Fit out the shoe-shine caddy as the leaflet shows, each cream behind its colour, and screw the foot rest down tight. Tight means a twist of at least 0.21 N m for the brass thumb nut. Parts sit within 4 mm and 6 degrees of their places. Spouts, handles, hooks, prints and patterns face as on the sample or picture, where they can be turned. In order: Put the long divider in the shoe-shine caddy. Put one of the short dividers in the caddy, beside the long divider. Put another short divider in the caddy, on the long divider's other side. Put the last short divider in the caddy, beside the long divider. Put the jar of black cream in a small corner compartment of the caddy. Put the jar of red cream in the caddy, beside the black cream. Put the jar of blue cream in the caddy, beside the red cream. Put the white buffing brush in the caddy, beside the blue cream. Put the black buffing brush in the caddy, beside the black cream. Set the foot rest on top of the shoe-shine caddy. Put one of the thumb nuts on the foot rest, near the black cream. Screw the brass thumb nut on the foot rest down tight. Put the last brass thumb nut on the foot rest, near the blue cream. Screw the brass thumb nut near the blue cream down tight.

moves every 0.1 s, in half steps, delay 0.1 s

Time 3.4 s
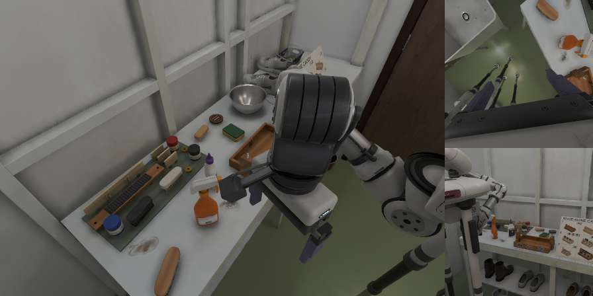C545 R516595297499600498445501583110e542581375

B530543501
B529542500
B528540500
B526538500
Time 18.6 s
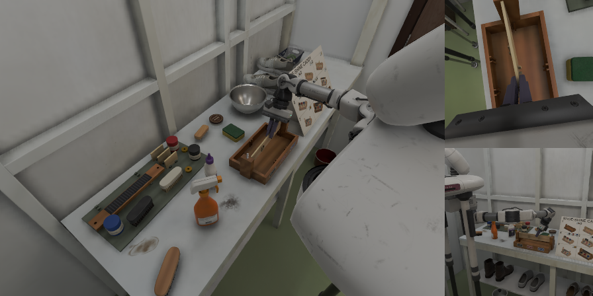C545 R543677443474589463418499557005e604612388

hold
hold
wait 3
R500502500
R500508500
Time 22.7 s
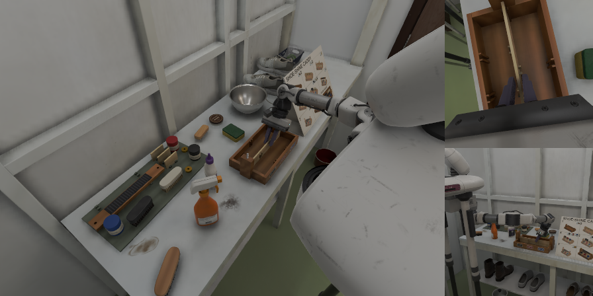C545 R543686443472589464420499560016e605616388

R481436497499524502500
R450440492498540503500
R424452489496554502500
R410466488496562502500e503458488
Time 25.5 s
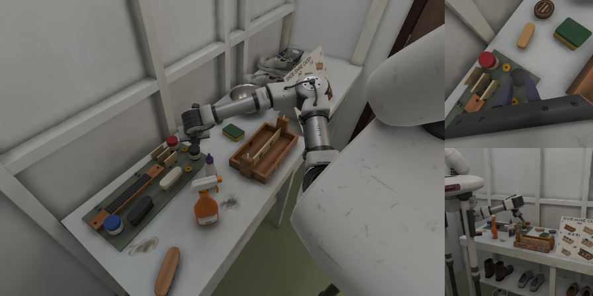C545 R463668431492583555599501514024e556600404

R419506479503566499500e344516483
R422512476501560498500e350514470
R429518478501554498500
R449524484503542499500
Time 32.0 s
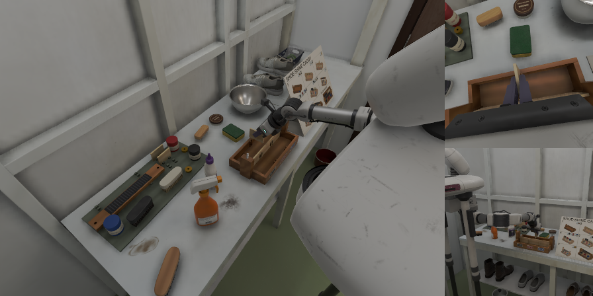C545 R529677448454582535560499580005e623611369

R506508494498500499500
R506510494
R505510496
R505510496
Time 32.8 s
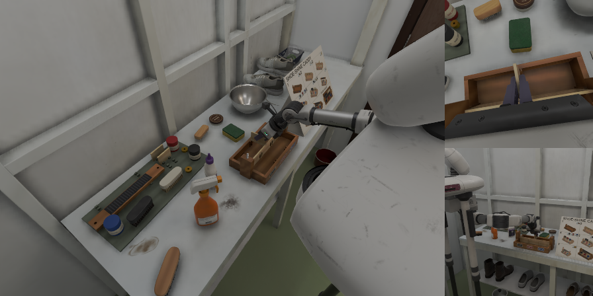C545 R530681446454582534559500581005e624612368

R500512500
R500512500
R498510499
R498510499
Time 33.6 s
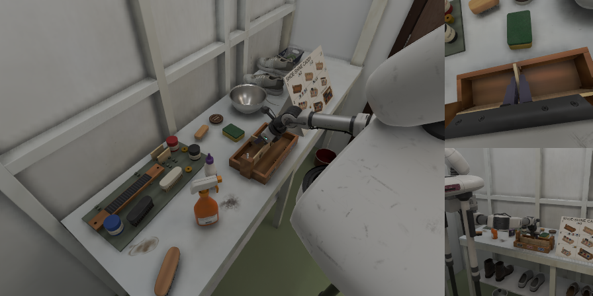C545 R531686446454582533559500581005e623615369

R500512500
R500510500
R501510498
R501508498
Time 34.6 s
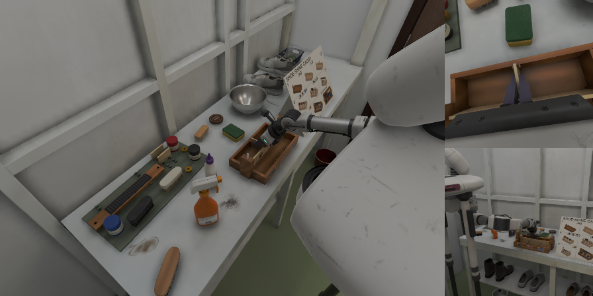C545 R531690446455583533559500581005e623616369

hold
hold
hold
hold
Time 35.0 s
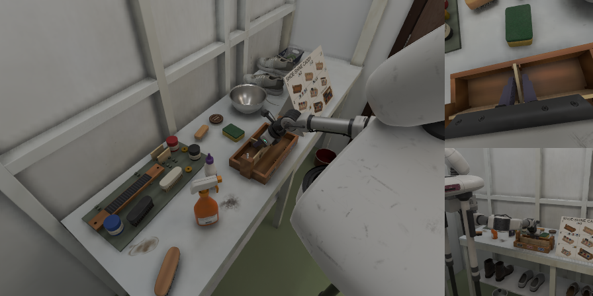C545 R531690446454583533559500581016e623616369

hold
R500482500
R500460500
R496440500501496498500
R485428497499488497500
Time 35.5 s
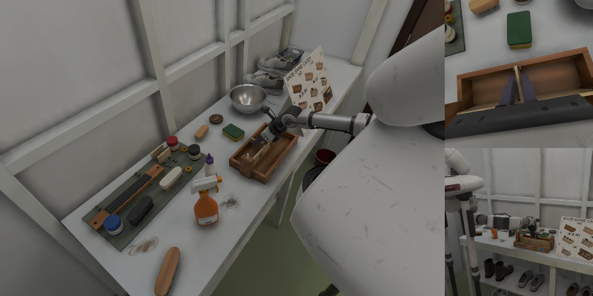C545 R531686446455583534559500581016e623614369

R459430493498478496500
R431442489496470495500
R408460484496462495500
R395476482497456493508
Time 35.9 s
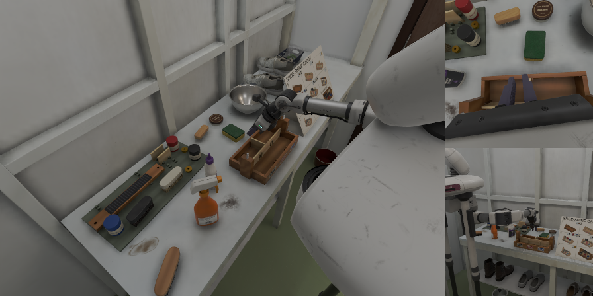C545 R522672445453584526547499589016e620609373

R390488482497454493500
R391496480498452492500
R393500481498450492500
R393500481500448493500
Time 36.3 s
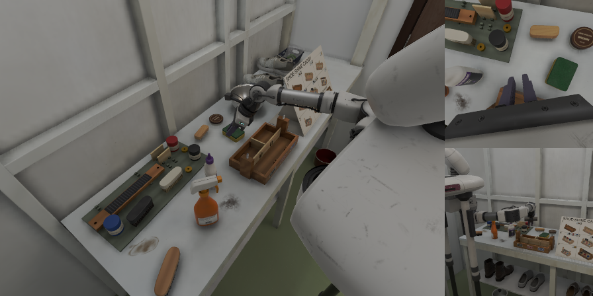C545 R496668440452588505509500600021e604610388

R393502481501448491500
R393504481502448489500
R392504483504448491500
R394502484503450492500
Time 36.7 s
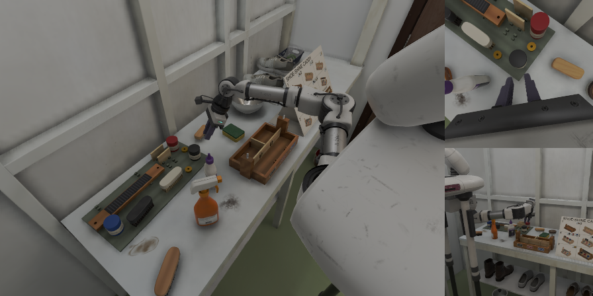C545 R473668436460591488471500596024e581613401

R397502483504450493500
R395502485506452494500
R395504485506454494500
R397508486506456494500
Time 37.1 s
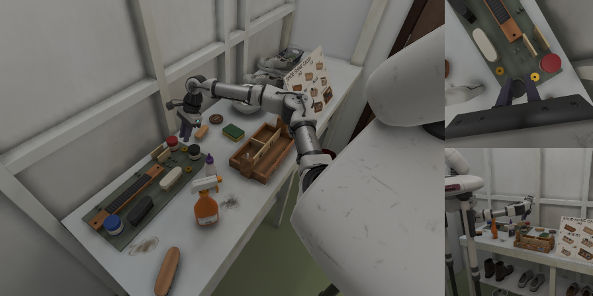C545 R450668433471593477438500578024e553615406

R406516487506462494500
R418522490505468496500
R445528493506478499500
R471530498504486500500
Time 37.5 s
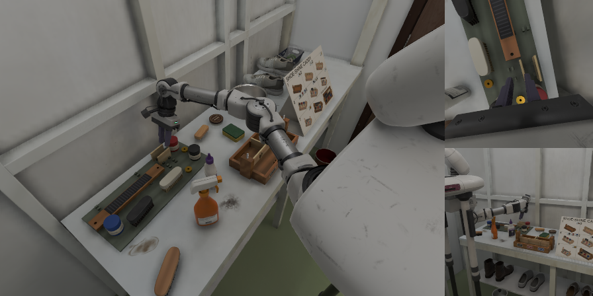C545 R431672430481595474419500559024e525618403

R490524501503494499500
R497516501
R500508500
hold
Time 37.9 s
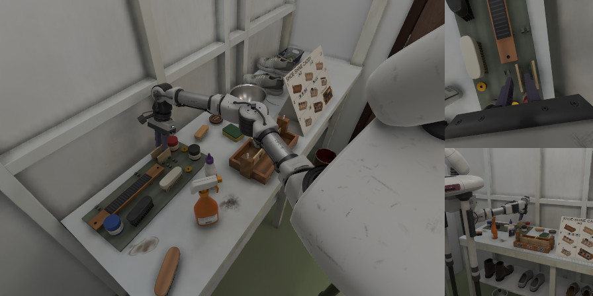C545 R429676429483595475417500555024e519620401

hold
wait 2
R500518500
R501538498
R501546498500502500500
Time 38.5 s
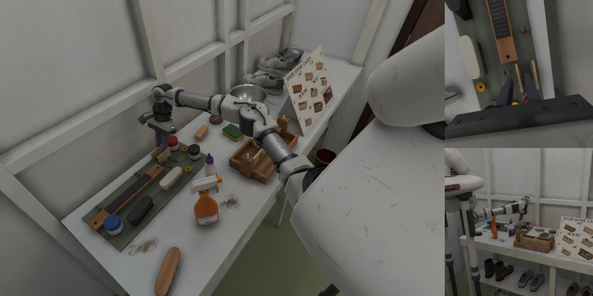C545 R429678430483595475417499555024e519621402

R503544499
R503538499
R501532498
R500518500
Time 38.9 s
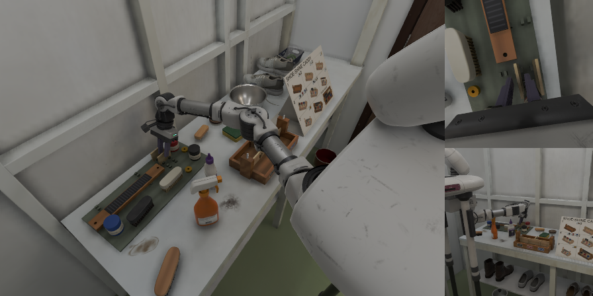C545 R430687429482595475417499556024e520626402

hold
hold
R500500500500500500476
hold
hold
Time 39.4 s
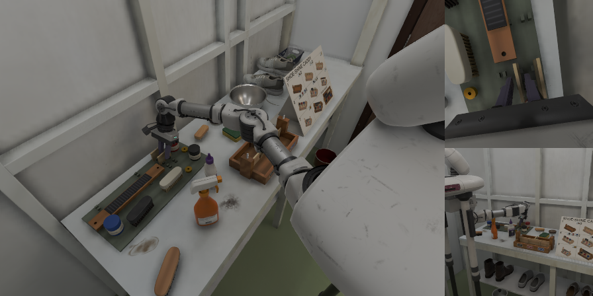C545 R430689429482595475417499556024e520627402

hold
hold
hold
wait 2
R500482500
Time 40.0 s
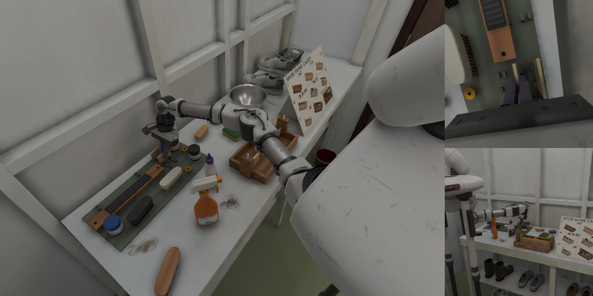C545 R430690429482595475417499556005e520627402

R500460500
R506440502500506500500
R518432502500512500500
R546436503500518500500
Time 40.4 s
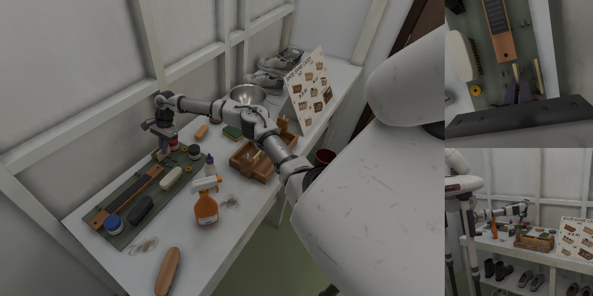C545 R430682429482595476418499558005e521623402

R575450505499526502500
R594466508499532502500
R602478508498534499500
R606490509498536499500e619474500
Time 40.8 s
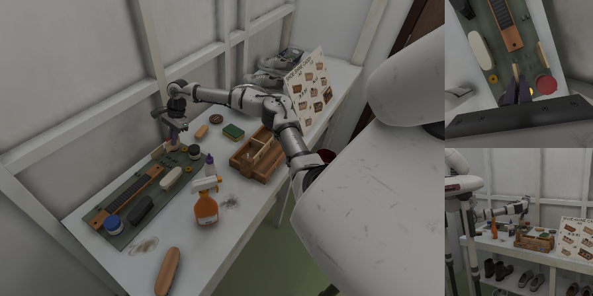C545 R444671431477595480430498571005e541616406

R606496509498538499500
R608498510500538500500
R608500510500540500500
R608500510497542501500
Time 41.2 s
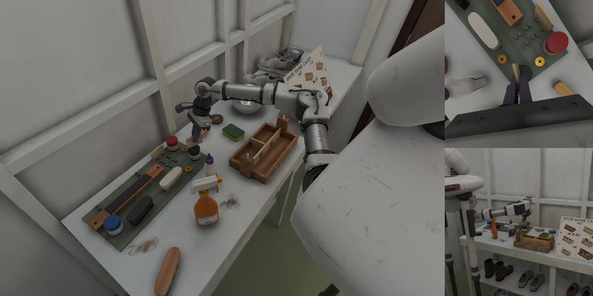C545 R467670433473595487452499588005e567611405

R608500510497542501500
R608500510500542500500
R608500510501542498500
R608498510498542499500
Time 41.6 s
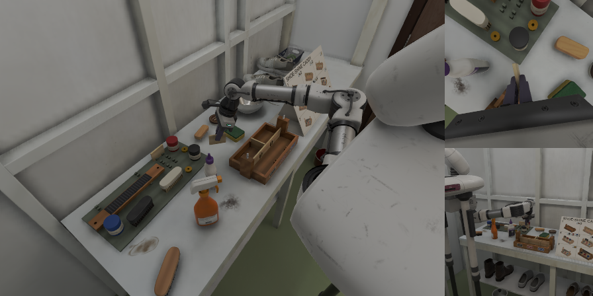C545 R490670435469595495482499598005e589607396

R609498511498542499500
R609500511500540500500
R608500510500540500500
R608500510498540499500
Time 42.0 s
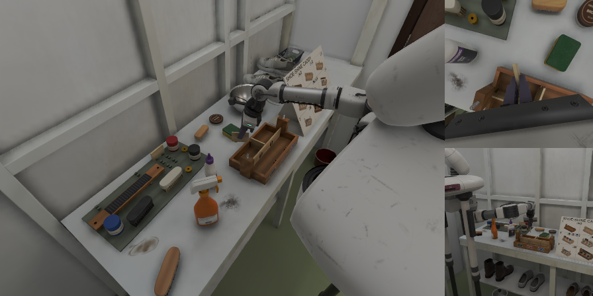C545 R514670437469595505513499599005e607603384

R609500511498538499500
R609502511500536500500
R608506510501534498500
R597514508501530498500
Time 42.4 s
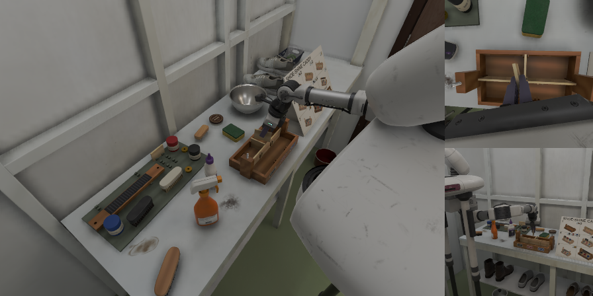C545 R537670439472595513541500591005e619601370

R584520506500524500500
R556528505500518500500
R531530503500512500500
R512526500
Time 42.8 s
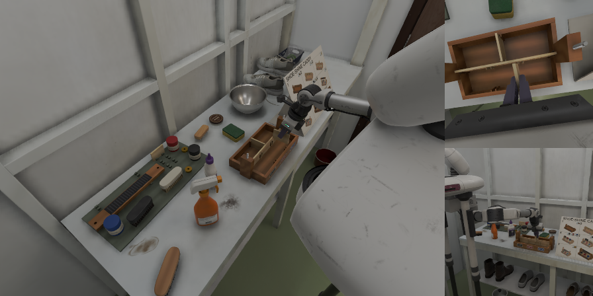C545 R555674441475595518557499582005e626602361

R503516499
R500508500
hold
hold
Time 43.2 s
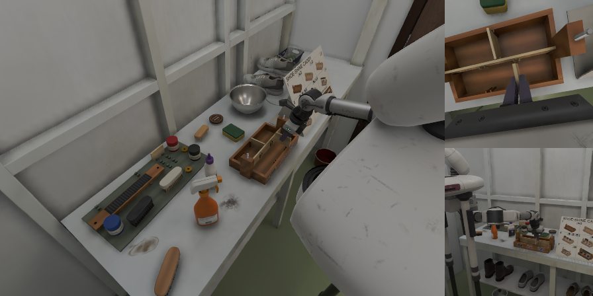C545 R557678441475595519559499581005e627603360

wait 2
R497502501
R493504503
R491506506
R491506506499502497500
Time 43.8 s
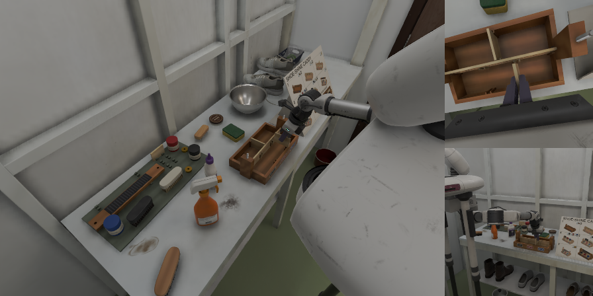C545 R556679441475595519559499581005e626603361

R494506506
R494506506
R494508506
R495510504
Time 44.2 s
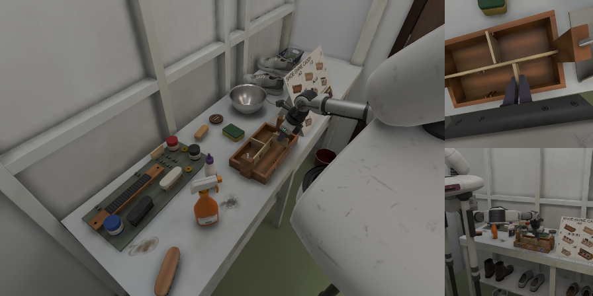C545 R554680443477595519560499580005e625603363

R499510502
R500510500
R501512498
R501512498
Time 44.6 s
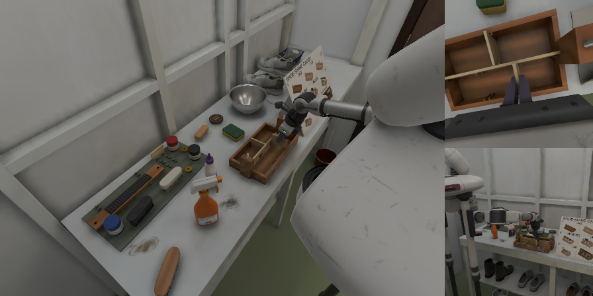C545 R554683443477595519560499580005e624605364

R500512500
R500510500
R500510500
R500512500
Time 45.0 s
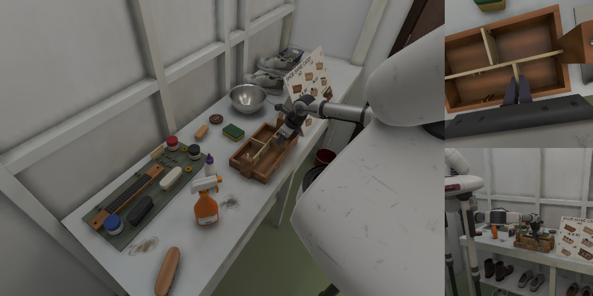C545 R554685443477595519560499580005e625606365

R500512500
R500512500
R498512499
R498512499
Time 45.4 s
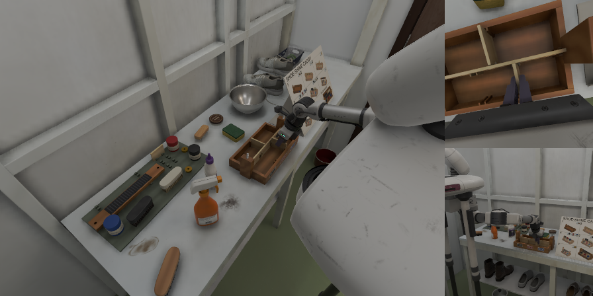C545 R554688443477595519560499580005e625607365

R500510500
R500510500
R500508500
hold
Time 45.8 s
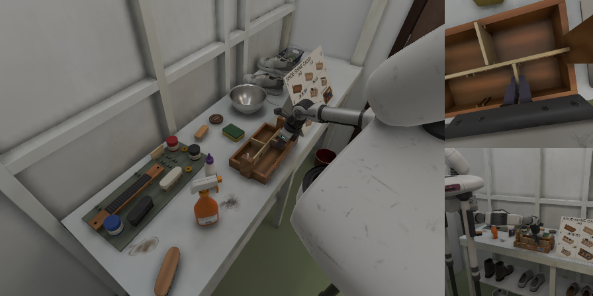C545 R554690443477595519560499580005e625608366

hold
R500504500500500500511
hold
hold
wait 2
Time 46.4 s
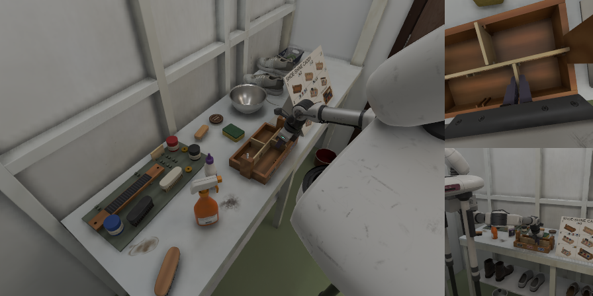C545 R554690443476595519560499580005e625608366

hold
hold
hold
hold
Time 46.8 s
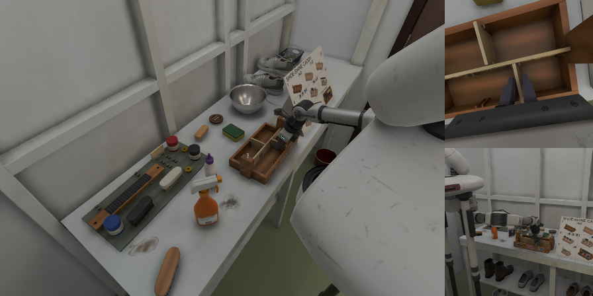C545 R554690443476595519560499580016e625609366

R500482500
R500460500
R497438501500504500500
R488428500499508502500
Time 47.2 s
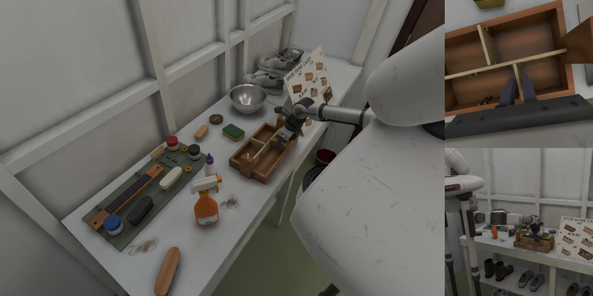C545 R554686443476595519560499580016e625607365

R462432500501514503500
R435442498502520501500
R411458498502526501500e462466537
R400474497502530501500e456484550
